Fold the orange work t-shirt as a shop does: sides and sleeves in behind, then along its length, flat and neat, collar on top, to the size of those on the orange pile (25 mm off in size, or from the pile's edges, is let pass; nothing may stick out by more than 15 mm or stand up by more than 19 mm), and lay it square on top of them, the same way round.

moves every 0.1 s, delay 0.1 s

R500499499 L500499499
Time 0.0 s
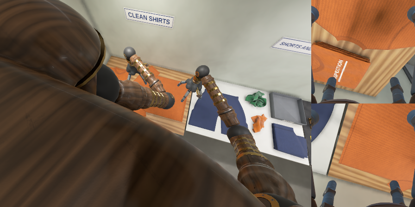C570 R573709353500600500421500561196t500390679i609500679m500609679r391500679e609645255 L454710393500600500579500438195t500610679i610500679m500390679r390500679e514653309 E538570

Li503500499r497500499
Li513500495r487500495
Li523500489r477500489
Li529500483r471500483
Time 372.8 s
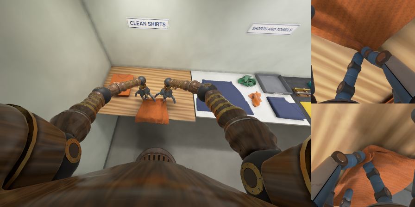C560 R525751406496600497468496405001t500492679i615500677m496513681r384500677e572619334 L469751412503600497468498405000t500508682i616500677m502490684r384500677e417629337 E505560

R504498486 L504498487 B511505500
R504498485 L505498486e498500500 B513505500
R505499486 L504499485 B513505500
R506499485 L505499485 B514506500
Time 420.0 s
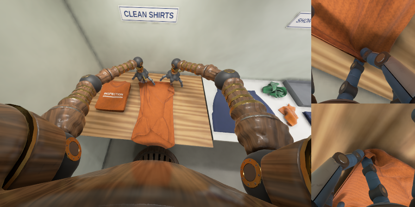C560 R540712433499599514468513406000t500489682i616500677m501507683r384500676e589600339 L468712439506599514468515406000t500506681i616500677m497490683r373500672e408613344 E505560

hold
R500499498
hold
hold
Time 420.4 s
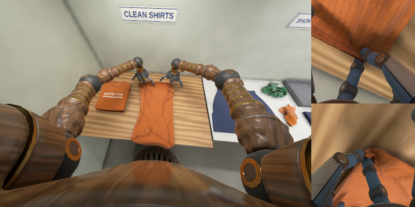C560 R540712433499599514468513406000t500489682i616500677m501507683r384500676e590600340 L468712439506599514468515406000t500506681i616500677m497490683r373500672e407612345 E505560

hold
R501501499499500500500 L500501500499500500500
R501503500 L501503500
R500506502498500501500 L502505501498500501500
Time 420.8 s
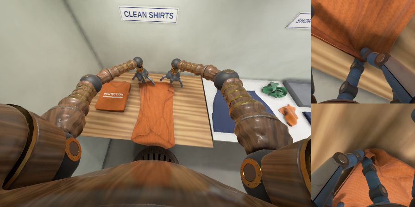C560 R541712434499599513468512406000t500489682i616500677m501507683r384500676e589600340 L468712439506599513468514406000t500506681i616500677m497490683r373500672e408612345 E505560

R501507503498500501500 L501507503497500501500
R501507503498500500500 L500508504497500501500
R501507502498500500500 L501508502498500501500
R501506501498500500500 L501505501499500501500
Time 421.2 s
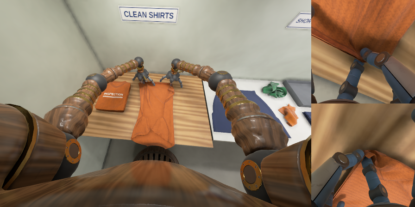C560 R541716435498600509468508405000t500489682i616500677m501507683r384500676e582603340 L468716441505600508468509406000t500506680i616500677m497490683r373500672e415612347 E505560

R500504500499500500500 L500503501499500500500
R500501499
R501500498500500500500
L501499498
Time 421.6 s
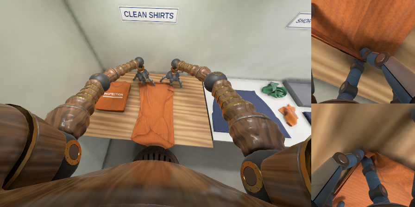C560 R541718436498600508468507405000t500489682i616500677m501507683r384500676e577605341 L468718442505600507468508406000t500505680i616500677m497490683r373500672e420613348 E505560

hold
Lt500473481
Rt500523484i507500497m499466478r494500497 Lt500481486i506500497m503535477r495500496
R500499498t500503495i519500489m499490491r484500491 L500498499t500499495i517500491m503510493r490500493
Rt500490498i522500486m499504493r478500487 Lt500512499i523500487m503491497r483500487
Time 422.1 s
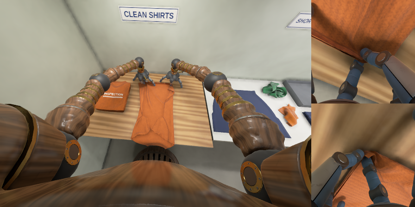C560 R541718436498600507468506405000t500489682i620500675m501507683r381500675e577605341 L468718442505600507468508406000t500506680i619500675m497490684r372500672e420613348 E505560

Rt500488500i519500487m499517499r482500488 Lt500517502i522500485m503488495
Rt500491498i512500491m500519498r488500491 Lt500515501i514500489m503485496r492500493
Rt500498499i508500494m500513501r492500494 Lt500506500m501491499r495500495
Ri505500496m500503500r494500495 Lt500500499m500498501r496500496
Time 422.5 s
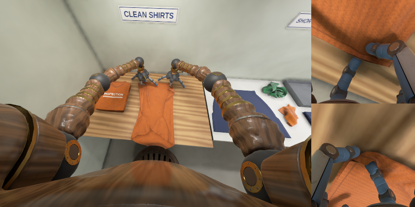C560 R541718436498600507468506405024t500478679i642500661m500521678r359500661e577605341 L468718442505600507468508406024t500522679i644500659m501479678r358500662e420613348 E505560

Rm500499501r496500497 Lt500498499m499500500
R501498498t500501500 Lt500492497i497500502m499508496r497500497
Rm500498500 L500498499t500487494i492500506m500515491r502500501
R500497499m500499500 Lt500501500i501500499m500500501r496500496
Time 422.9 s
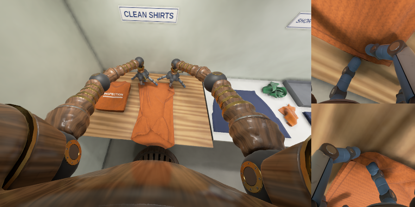C560 R541718436498600507468507405023t500479679i646500658m500522679r354500657e577605341 L468718442505600507468508406015t500517677i643500660m500482676r359500662e420613348 E505560

Lt500501500i500500501m500501500r496500496
L500498498t500507504i505500496m500492505r495500496
R501498498
L501497499
